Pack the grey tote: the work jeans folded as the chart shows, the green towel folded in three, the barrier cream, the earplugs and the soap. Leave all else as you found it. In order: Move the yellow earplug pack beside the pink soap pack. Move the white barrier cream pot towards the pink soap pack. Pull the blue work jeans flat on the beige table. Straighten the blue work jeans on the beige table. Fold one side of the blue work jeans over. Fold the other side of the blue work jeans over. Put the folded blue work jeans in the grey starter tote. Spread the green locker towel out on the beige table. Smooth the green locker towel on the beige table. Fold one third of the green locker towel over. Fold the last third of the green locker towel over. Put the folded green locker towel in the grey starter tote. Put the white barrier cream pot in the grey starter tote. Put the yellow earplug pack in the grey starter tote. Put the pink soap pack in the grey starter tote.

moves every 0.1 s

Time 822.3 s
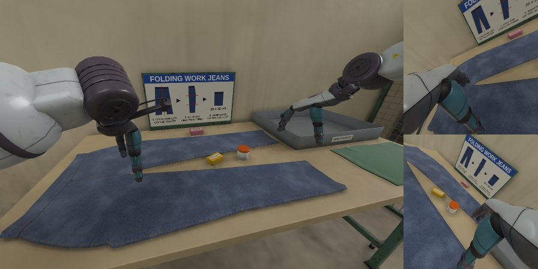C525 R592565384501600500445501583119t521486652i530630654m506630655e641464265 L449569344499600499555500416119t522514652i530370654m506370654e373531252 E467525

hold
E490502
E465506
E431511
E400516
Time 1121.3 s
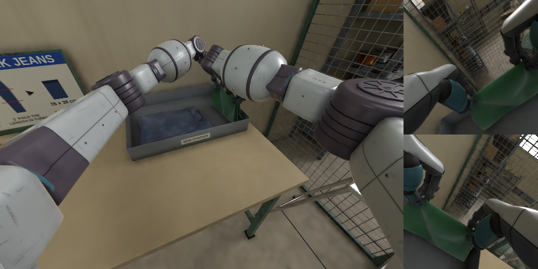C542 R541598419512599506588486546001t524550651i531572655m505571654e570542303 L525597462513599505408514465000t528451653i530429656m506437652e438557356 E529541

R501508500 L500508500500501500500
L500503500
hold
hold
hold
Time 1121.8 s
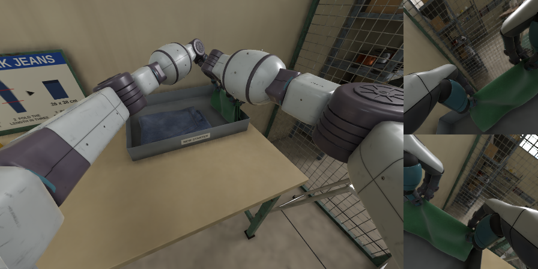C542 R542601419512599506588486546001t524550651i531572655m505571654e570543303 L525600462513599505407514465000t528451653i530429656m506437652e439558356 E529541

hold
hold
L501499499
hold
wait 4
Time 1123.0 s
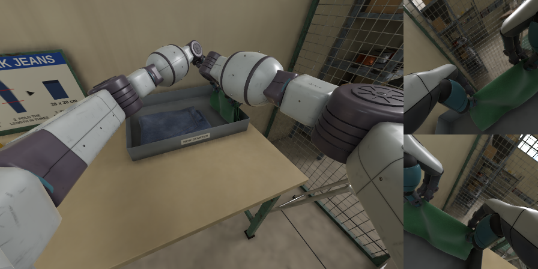C541 R540602418514599508587484546001t524550651i531572655m505571654e569544304 L523601461515599505408516465000t528451653i530429656m506437652e435560355 E529541

R488508495501500497500 L489508496501500497500
R488509495502500497500 L488509496501500496500
R490509496502500497500 L488509496501500496500
R489510496501500497500 L489509496501500497500
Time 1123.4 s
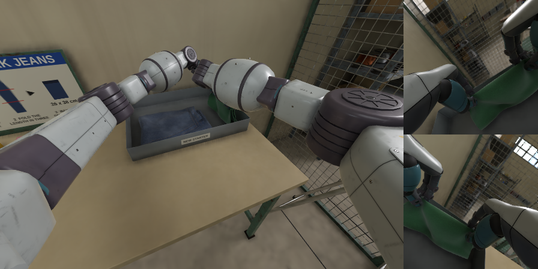C542 R535606416518598510587479546001t524550651i531572655m505571654e568546304 L518604459520598507409521465000t528451653i530429656m506437652e427565353 E529541

R490510496501501497500 L490510495501500497500
R490510496501501497500e494511500 L489511495501500497500
R490511496502500497500e495516501 L489511496501500497500
R489512496501500497500e493515500 L490511496501500497500
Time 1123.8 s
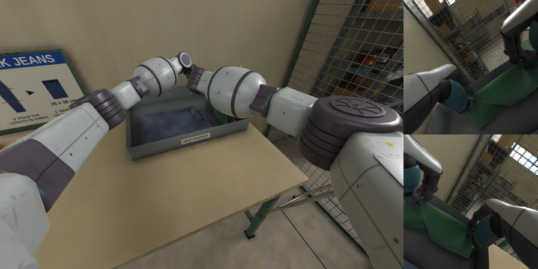C542 R532609415522597512586475545001t524550651i531572655m505571654e565550304 L515608458523597509410525465000t528451653i530429656m506437652e420569351 E529541

R490512496501500497500 L491511496501501497500
R491511496502500497500 L491511496501501496500
R491513496502500497500 L490513497501500497500
R491512497501500497500e492514500 L491513497501500497500
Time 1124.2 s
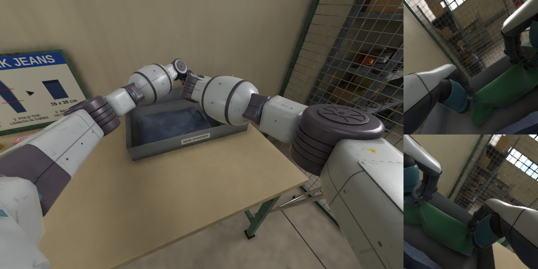C542 R527615413526595514585470544001t524550651i531572655m505571654e562554305 L511613456528595511411530466000t528451653i530429656m506437652e415573349 E529541

R491512497501500497500e492516500 L492512496501500497500
R492513496501500497500e494514499 L491513496500500497500
R492513496502500497500e493511500 L491512497501500497500
R492512497502500497500e492510500 L492512497501500497500
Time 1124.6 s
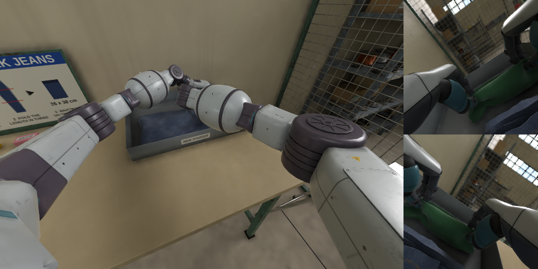C542 R524619412530594516583466543001t524550651i531572655m505571654e559560304 L507618455532594512412534467000t528451653i530429656m506437652e410577346 E529541

R493512497501500497500e492512499 L493511497501500497500
R494510498501500498500e493512499 L494511497
R495508499501500498500e495511498 L496508499501500498500
R497506499e496511499 L497506499
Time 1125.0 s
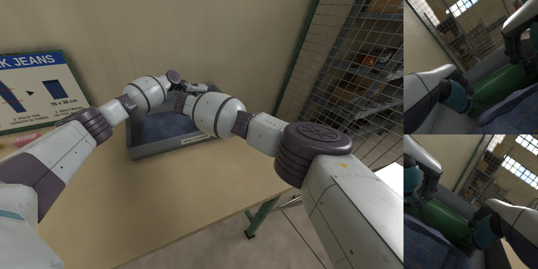C542 R522623411533593517582463543001t524550651i531572655m505571654e557565304 L505622454535593513413537467000t528450653i530429656m506437652e408581344 E529541

R499503499
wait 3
L500501500
hold
L500501500
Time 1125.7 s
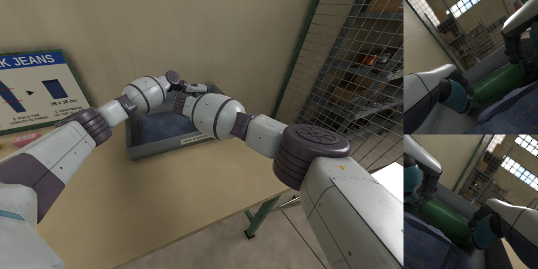C542 R522623411533593517582463543001t524550651i531572655m505571654e556566304 L505622454535593513413537467000t528450653i530429656m506437652e407581344 E529541

L500502500
hold
hold
hold
R503500502 L504500501e503496502
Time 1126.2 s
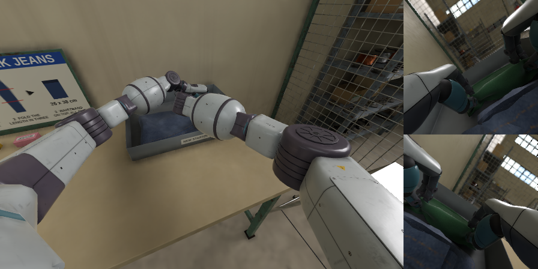C542 R522623411533593517582463543001t524550651i531572655m505571654e556566304 L505623454535593513413537467000t528450653i530429656m506437652e407581344 E529541

R507501503 L508500503
R512501505 L512500505
R514502505 L514502506
R514501506 L515501506
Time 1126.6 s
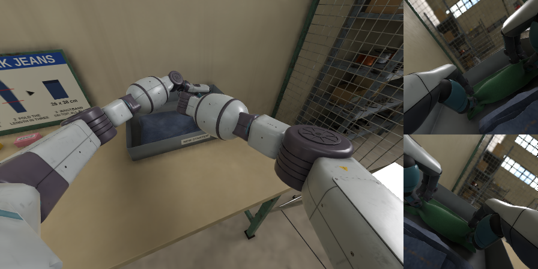C541 R526624413533593517582463543001t524550651i531573655m505571654e558566304 L509623455535593513413537467000t528450653i530429656m506437652e412581345 E529541

R512501505 L513501505
R510501504 L511501504
R508501504 L508500503
R507501503 L506500503
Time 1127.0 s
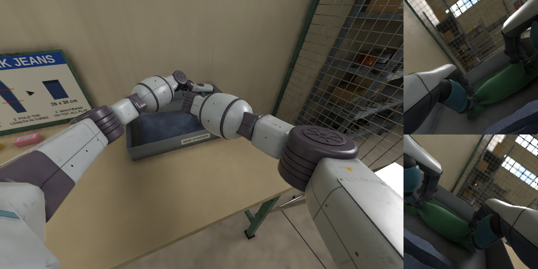C541 R530625414533593517582463543001t524550651i531573655m505571654e559566303 L514623457535593513413537467000t528450653i530429656m506437652e417581347 E529541

R505500502 L505501502
hold
R500500500501500499500 L500500500500500499500
R497501499501500498500 L497500499501500498500
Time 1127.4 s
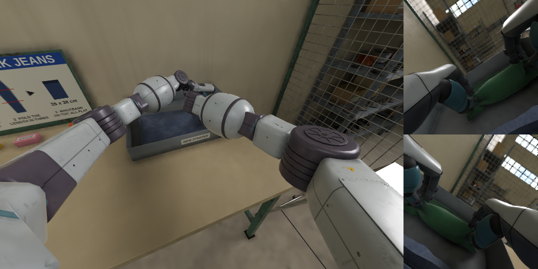C542 R531624415534593518582462543001t524550651i531573655m505571654e560566303 L515623458535593513413538467000t528450653i530429656m506437652e418581347 E529541

R494501498501500497500 L494500498501500497500
R491500497501500497500 L491500497501500497500
R489500496502500497500 L489500496501500497500
R488500495 L488500495501501498500
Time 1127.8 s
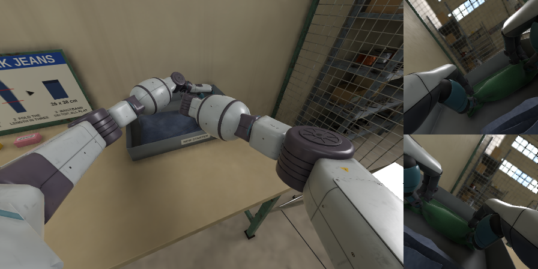C542 R528624414537591520581458542001t524550651i531573655m505571654e558567303 L512623456539591515415541468000t528450653i530429656m506437652e414583345 E529541

R488500495501500498500 L488499496501501498500
R490499496e494508500 L491499496
R492500497e495510499 L493501497500500499500
Re497507499 L496500499
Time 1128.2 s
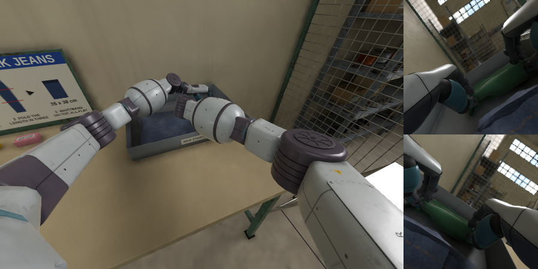C542 R524624412538590520580457542001t524550651i531573655m505571654e556569303 L508623455540590515415543469000t528450653i530429656m506437652e409584343 E529541

R499499500500500499500 L499499500500500499500
hold
hold
hold
R502500501499500502500 L502501501499500502500
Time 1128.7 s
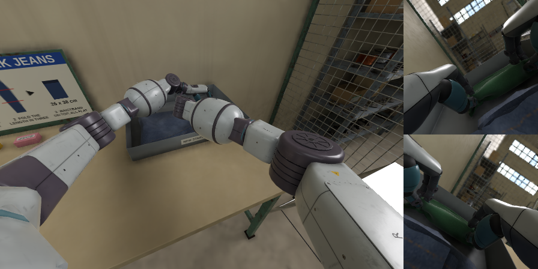C542 R524624412539590520580456542001t524550651i531573655m505571654e555570303 L507623455541590515416544469000t528450653i530429656m506437652e409584343 E529541

R504501502498500504500 L504501501498500504500
R507501502497500507500 L506500502498500507500
R508501503496500509500 L507501503497500509500
R508500503496500509500 L508501503497500509500
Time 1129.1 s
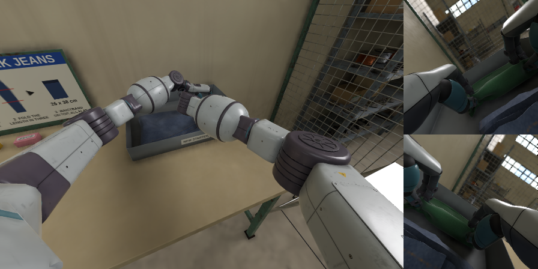C542 R526624413531594516583465543001t524550651i531572655m505571654e558570303 L509623456533594512412535467000t528450653i530429656m506437652e413581346 E529541

R507501503496500508500 L508501503497500509500e514484509
R506501502497500506500 L505501502498500507500
R505500502498500504500 L503500502499500505500
R502500501499500503500 L502501501499499503500
